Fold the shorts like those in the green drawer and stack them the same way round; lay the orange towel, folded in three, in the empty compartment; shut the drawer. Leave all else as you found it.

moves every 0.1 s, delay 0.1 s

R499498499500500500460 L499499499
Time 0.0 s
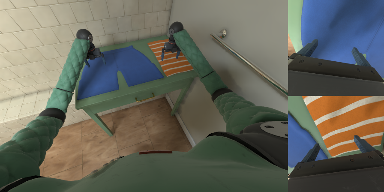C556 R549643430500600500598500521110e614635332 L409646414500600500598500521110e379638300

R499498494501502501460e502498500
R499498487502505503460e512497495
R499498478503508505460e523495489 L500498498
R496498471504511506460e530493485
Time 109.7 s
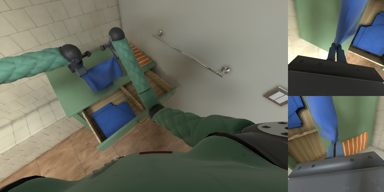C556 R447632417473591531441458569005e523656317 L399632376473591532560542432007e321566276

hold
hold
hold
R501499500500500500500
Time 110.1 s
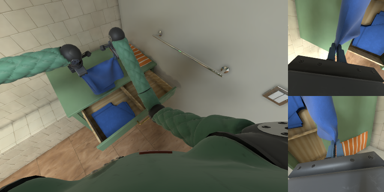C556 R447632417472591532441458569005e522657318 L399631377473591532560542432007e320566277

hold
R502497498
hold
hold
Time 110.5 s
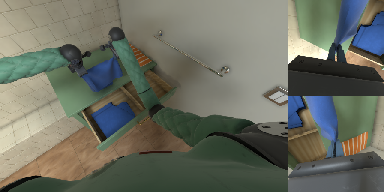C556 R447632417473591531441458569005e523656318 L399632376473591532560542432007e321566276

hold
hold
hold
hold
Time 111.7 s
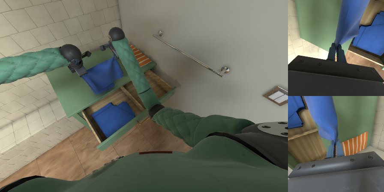C556 R447632417473591531441458569005e523656318 L399632377473591532560542432007e320566277

hold
hold
hold
hold
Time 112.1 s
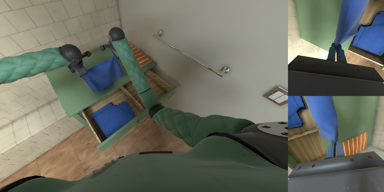C556 R447632417473591531441458569005e523656318 L399632377473591532560542432007e320566277

hold
hold
hold
hold
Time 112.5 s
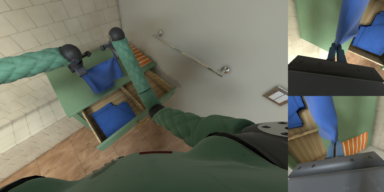C556 R447632417473591531441458569005e523656318 L399632377473591532560542432007e320566277

hold
hold
hold
hold
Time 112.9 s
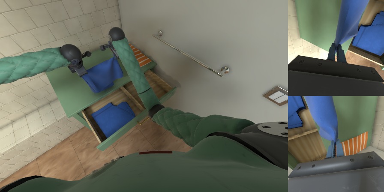C556 R447632417473591531441458569005e523656318 L399632377473591532560542432007e320566277

hold
R500496494 L500496493
R498494487 L498494486500500500500
R496492480 L496492480
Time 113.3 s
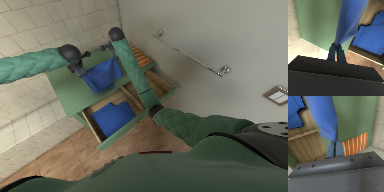C556 R446631415472591531441458569005e522657317 L399631375473591532560542432007e320566276

R495491476 L495492476
R496493476500500499500 L496493474499500500500
R497495476 L497494475
R497496476e493503490 L497496476
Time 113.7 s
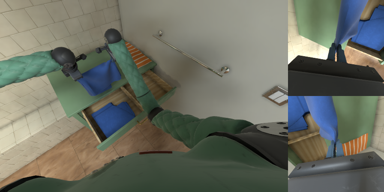C556 R444629406473591531440459569005e521659314 L397629365473591531560541431007e317565268

R498497475499500500500e492504489 L498498475499500500500
R500499473e495505489 L499499473
R501500471499500499500e498507488 L501500471499500500500
R502502469e499507486 L502501469499500499500
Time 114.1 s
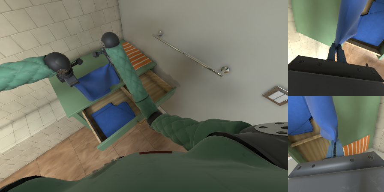C556 R443629394474592530440460569005e520662307 L395629353474592530560540431007e313564258

R502504470499500499500e499508485 L503503469499500499500
R502506474e501506488 L502505473
R502508480499500499500e507504496 L501508480498500500500
R501512489498500499500e508503499 L500512489498500499500
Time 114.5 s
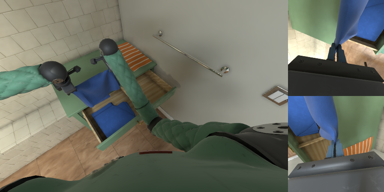C556 R443631384475592529439461569005e521666302 L396631343475592530560539430007e311564253

R499517497498500499500 L499516496498500499500
R498522501498500499500 L498521500498499499500
R497525502499501498500 L497525502498500499500
R496524504499501498500 L495524504498500499500e501506502
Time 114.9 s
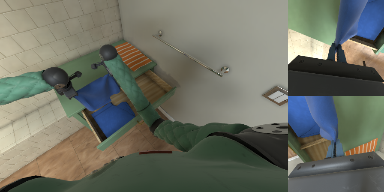C556 R442640383477594526438465571005e524668300 L395640342477594526561535429007e311566250

R494520506499500499500 L493520506499500499500e501503502
R492518509499500499500 L492517509499500499500
R491517511499500499500 L491517511499500499500
R492518511499500499500 L491518510499500499500
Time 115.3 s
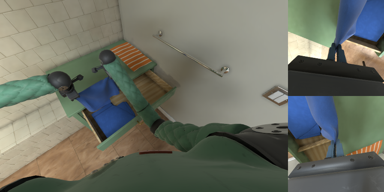C556 R438650386479595524438468571005e525668299 L391649345479595524562532428007e311569251

R494519509499500499500e493497502 L493519508499500499500
R497516505 L496516505499500499500
R499511503499501500500 L498512503499500499500
R501505501 L500505500
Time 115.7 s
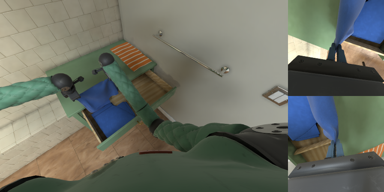C556 R436658389481596522437470572005e524668299 L388658349481596522562529428007e312571252

R501500500500500500500 L501500499
R502499499
hold
hold
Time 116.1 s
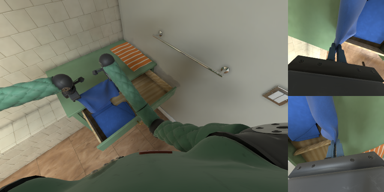C556 R435659390481596522437471572005e524668299 L388659349481596522563529428007e312572252

R501498500
hold
hold
hold
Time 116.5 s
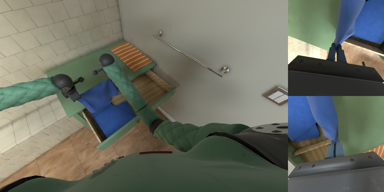C556 R435659390481596522437471572005e524668299 L388659349481596522563529428007e312572252

hold
hold
hold
hold
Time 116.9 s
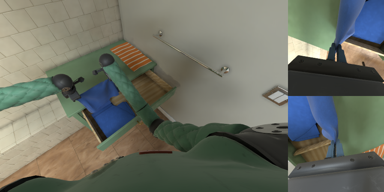C556 R435659390481596522437471572005e524668299 L388659349481596522563529428007e312572252

hold
hold
hold
hold
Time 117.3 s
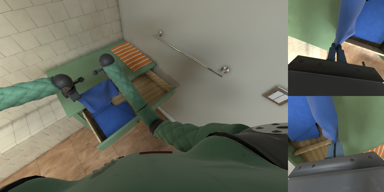C556 R435659390481596522437471572005e524668299 L388659349481596522563529428007e312572252

hold
hold
hold
hold
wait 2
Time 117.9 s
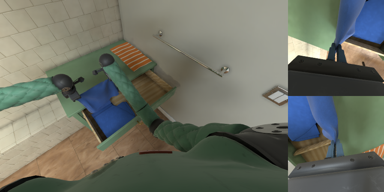C556 R435659390481596522437471572005e524668299 L388659349481596522563529428007e312572252

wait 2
R502502498 L502502498
R503506496 L503506496
R505509494 L505508493
R508509492 L507509491
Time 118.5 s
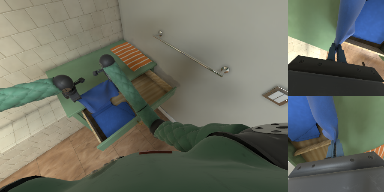C556 R436661389481596522437471572005e525669298 L389661349481596522563529428007e312573252

R510508489 L509508489
R511507488 L510508488
R511509489 L510509488
R510510491501500501500 L510509490501500501500
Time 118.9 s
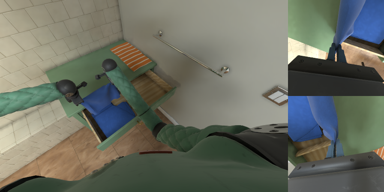C556 R439665385481596522437471572005e529672294 L392665345481596522562529428007e313575252

R509511492 L509510492
R508512493501501501500 L508512492501500501500e503505506
R507512493502501501500 L507513492501500502500
R507513494502500501500e506505489 L506512494502500502500
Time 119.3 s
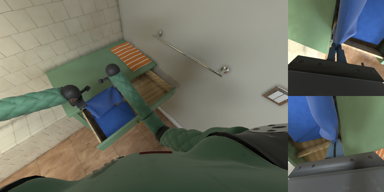C556 R442670382480595523438469572005e533675289 L395670341480595523562531428007e313578253

R506510496502500502500 L505511495502500502500
R504508497 L504508496
hold
R502500499501500500500 L501500499
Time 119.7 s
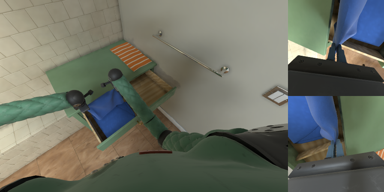C556 R444676380478594525438466571005e537677284 L397676339478594526561534429007e315581255

R501498499
hold
hold
hold
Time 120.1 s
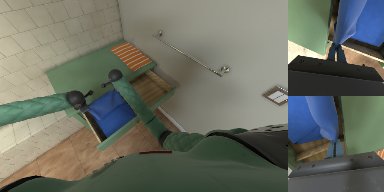C556 R444676380478594526438466571005e537677284 L397676339478594526561534429007e315581255

hold
hold
hold
hold
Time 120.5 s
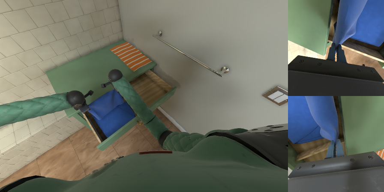C556 R444676380478594526438466571005e537677284 L397676339478594526561534429007e315581255

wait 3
R501499500504500504500 L501499499504499504500
R501500501508500507500 L500500500508499507500
R501500500510500509500 L501500500510500509500
R501500500510501509500 L501499499510500509500
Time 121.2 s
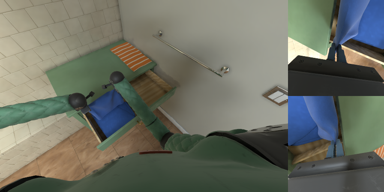C556 R444677380472590532440457568005e540678281 L397677340472590532559543432007e315583255

R501500500510501509500 L501500499510500509500
R500500500510500509500 L500500500510500509500
R500500500511500509500e511505483 L500500500510500509500
R501500500510500508500 L500500500509500508500
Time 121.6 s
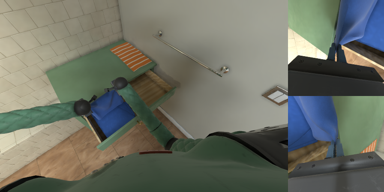C556 R443677381460579546448439560005e548682272 L396677340460579546552561440007e317588257

R501499500506500505500 L501499499506500505500
L501498499
L501498499501500501500
hold
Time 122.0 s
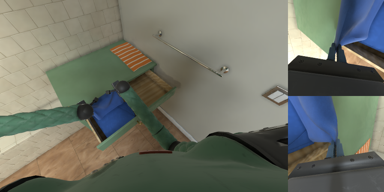C556 R443677381456575550451434556005e550682270 L396677340456574551549567444007e318590258

hold
hold
hold
L501499499
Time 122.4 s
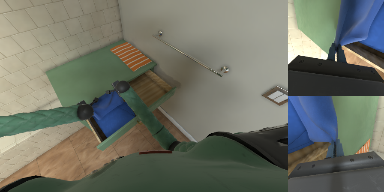C556 R443677381456575550451434556005e550682269 L396677340456574551549567444007e318590257

hold
hold
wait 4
R506499495 L505499494
R510500490 L509500489
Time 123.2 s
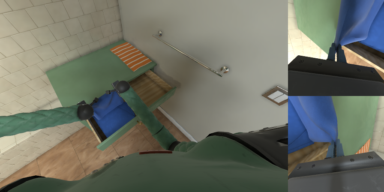C556 R443677381456575550451434557005e550682270 L396677340456574551549567444007e318590258

R514502485 L514501485500500500500e503504505
R517504482 L517503482499500500500
R519506482499500499500e511503486 L518506481498500499500
R518509482497500497500 L517509481497500498500
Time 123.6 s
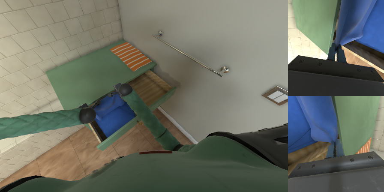C556 R449679374456575550451434557005e556684262 L402679334457575550549566443007e319593259

R517511483496501496500 L516512482496500496500
R516514484495501496500 L515514483495500496500
R515516485495500495500 L515516485494500496500
R514518485494500495500 L514518485494500495500
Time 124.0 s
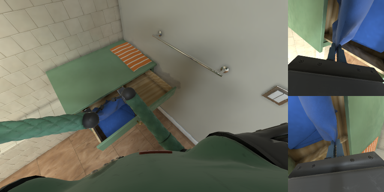C556 R455684368460580545448440560005e560684259 L408684327461580546552560440007e320597259

R514519485494500495500e502500494 L514518485494499495500e503506502
R514519485493500494500 L514518484493499494500e503505503
R514518486493500494500 L514518485493500494500
R514519486493500494500 L513519485493500494500
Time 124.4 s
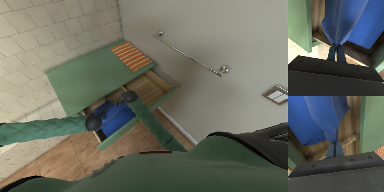C556 R461693362467587538443450565005e563685255 L414693321467587538557550435007e322600260

R514520486493500493500 L513520485492500494500
R514520486492501493500 L513520486492500493500
R513519486492501493500e497499499 L513519486492500493500
R513519486492500493500e496499500 L513519486492500493500
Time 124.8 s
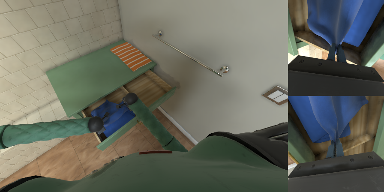C556 R467703356477594527439465571005e565685254 L420703314477594527561535429007e324604260

R514520486492500493500e498500501 L513520485492500493500
R514520486492500493500e498501502 L513520485492500493500
R513518486492500493500 L513519486492500493500
R513518486492500493500 L513517486492500494500
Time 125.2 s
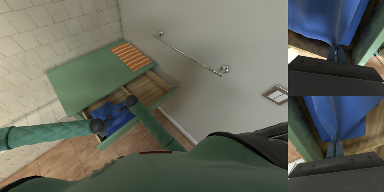C556 R472711350485597517436478574004e565685253 L424711309486598517564522426007e325607260

R512515488494500494500 L512514488493500495500
R509510491496500496500 L509510491495500496500e502502503
R506505495497500498500 L505505494e501500502
R503501498 L502501497e500499501
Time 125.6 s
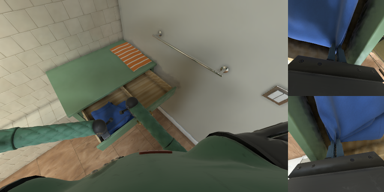C556 R476718345493600507435490575004e566685252 L429718304494600507565509425007e327610260

Le500499501
hold
R501499500500500499518 L501499499500500500515
hold
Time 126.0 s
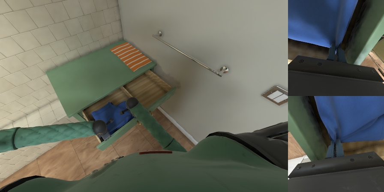C556 R476719345494600506435491575004e566685252 L429718304494600507565509425007e327610261

hold
R501498499
R501498499
hold
hold
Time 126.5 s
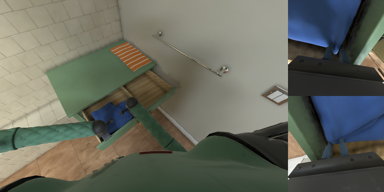C556 R476718345494600506434492575022e566685252 L429719304494600507565509425022e327610260

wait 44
L501499499
R501499499
R502498498 L502498498
R503496497 L503496497
R504492497 L503492496
R504489496 L503489496
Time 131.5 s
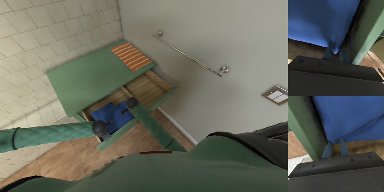C556 R477717344494600506434491575022e567685252 L430717303494600507565509425022e326610260

R503484496 L503483497
R502477498e494501504 L502477498
R499470502e489501509 L499469502
R496463505e485500516 L496463506
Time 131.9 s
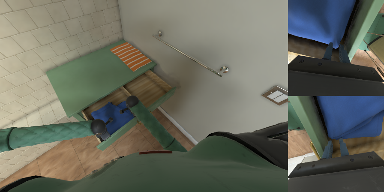C556 R478710344494600506434491575022e567685252 L430710302494600507565509425022e325608260

R491461511e480499523 L492461511
R487460516 L487460515
R484463519 L484463519
R482466521 L483466521e489473498
